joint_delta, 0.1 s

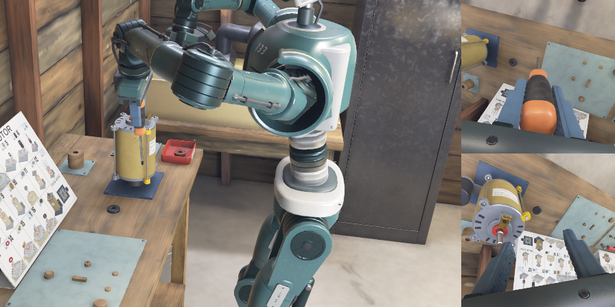R joints 110 69 -97 128 105 -74 19, 376 -200 376, 16 32 -93, -64 75 15, 60. L joints 128 57 -115 120 120 -72 55, 379 176 397, 1 -30 -95, 2 95 -30, 29. Torso joints 483. Base. Camera 78 1403 921, 6 -90 -43, -99 -10 7

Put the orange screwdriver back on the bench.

R463480512508514591368500 L438472514519495607521472 B500500500
